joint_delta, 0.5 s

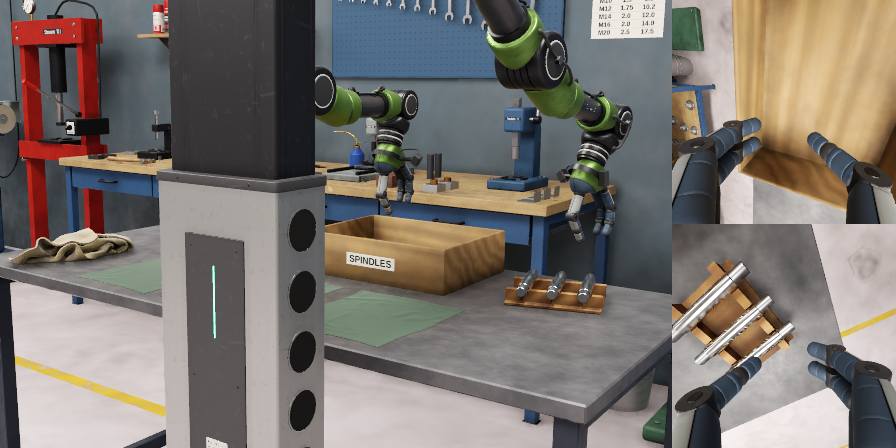R joints 6 44 33 6 -110 13, 647 -278 140, 9 -6 -99, 95 -31 11, 50, tips 0 -33 145, 12 33 146, -12 33 146. L joints -2 31 60 1 -113 2, 650 205 158, 29 0 -96, -96 0 -29, 50, tips 0 34 146, 12 -33 147, -12 -33 147. Torso joints 839. Base. Camera -1058 -889 458, 79 59 -17, 60 -80 0

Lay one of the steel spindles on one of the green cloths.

R494457552566531619476t500518497i500485498m500485498 L503344756496497496473t500490498i500508499m500508499 B500500500
